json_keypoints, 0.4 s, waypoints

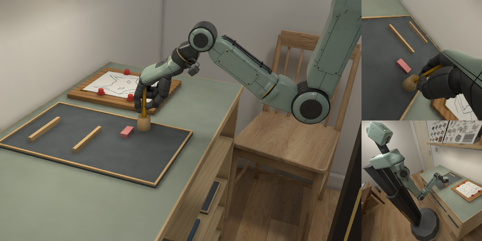R 442 339 74, 8 -6 -100, 68 73 1, 0, tips 29 75 132, 28 99 151, 8 53 90, -13 48 79. Camera -499 964 616, 70 -54 -46, -59 -81 6
{"arm": {"points": [432.8, 345.8, 193.9, 435.6, 331.5, 74.4, 449.2, 346.1, 74.6], "thumb": [29.1, 75.4, 132.4], "index": [27.6, 99.5, 151.1], "middle": [8.2, 52.7, 89.6], "ring": [-13.4, 48.4, 79.4]}}

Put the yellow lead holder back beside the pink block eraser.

{"arm": {"points": [432.8, 345.7, 194.1, 424.6, 319.6, 74.4, 460.1, 357.9, 75.0], "thumb": [6.3, 29.6, 148.3], "index": [27.5, 119.0, 149.3], "middle": [8.0, 52.6, 88.9], "ring": [-13.4, 48.0, 79.2]}}
